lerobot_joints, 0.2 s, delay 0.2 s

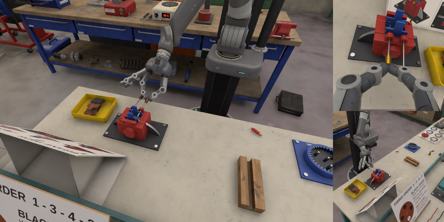R joints 3 18 -44 135 95 46 -68, 530 -269 107, 74 -6 -67, 9 -98 19, 0, tips 0 -12 176, 30 124 158, 0 7 178, -30 123 158. Torso joints 733. Base. Camera 1037 27 610, -64 -27 -72, -38 92 0
{"j1.pos": 2.8, "j2.pos": 17.5, "j3.pos": -43.7, "j4.pos": 135.2, "j5.pos": 94.8, "j6.pos": 45.8, "j7.pos": -68.2, "grip.pos": 0, "thumb_x.pos": 0.0, "thumb_y.pos": -12.0, "thumb_z.pos": 175.9, "index_x.pos": 30.3, "index_y.pos": 123.7, "index_z.pos": 157.9, "middle_x.pos": 0.0, "middle_y.pos": 7.5, "middle_z.pos": 177.9, "ring_x.pos": -30.3, "ring_y.pos": 123.2, "ring_z.pos": 157.9, "t1.pos": 732.8, "forward.pos": 0.0, "left.pos": 0.0, "turn_left.pos": 0.0}

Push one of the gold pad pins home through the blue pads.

{"j1.pos": 2.7, "j2.pos": 20.5, "j3.pos": -41.9, "j4.pos": 130.5, "j5.pos": 92.1, "j6.pos": 46.4, "j7.pos": -60.8, "grip.pos": 0, "thumb_x.pos": 0.0, "thumb_y.pos": 2.7, "thumb_z.pos": 169.3, "index_x.pos": 30.3, "index_y.pos": 114.3, "index_z.pos": 165.3, "middle_x.pos": 0.0, "middle_y.pos": -15.3, "middle_z.pos": 167.0, "ring_x.pos": -30.3, "ring_y.pos": 112.8, "ring_z.pos": 165.5, "t1.pos": 732.8, "forward.pos": -0.2, "left.pos": 0.0, "turn_left.pos": -0.1}
